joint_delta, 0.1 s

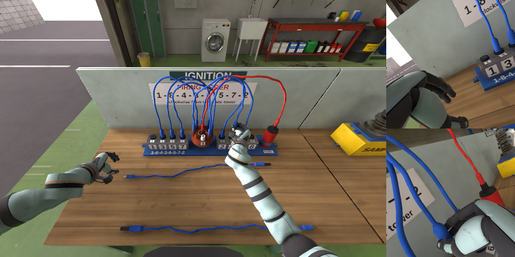R joints 23 12 -19 96 -31 -63 162, 616 -199 152, 94 29 -20, 30 -95 0, 13, tips 12 26 105, 18 51 105, 3 52 105. L joints 8 74 -26 133 32 -68 108, 428 301 118, 29 -21 -94, -93 -30 -22, 36, tips 13 -15 104, 18 -64 105, 3 -63 105. Torso joints 261. Base. Head 0 38. Camera 134 1 611, 71 0 -70, 0 -100 0

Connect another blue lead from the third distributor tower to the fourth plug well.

R500500500499499501501487t502516495i499488496m500496498 L500500500500500500500499t500500500m500499500 B500500500
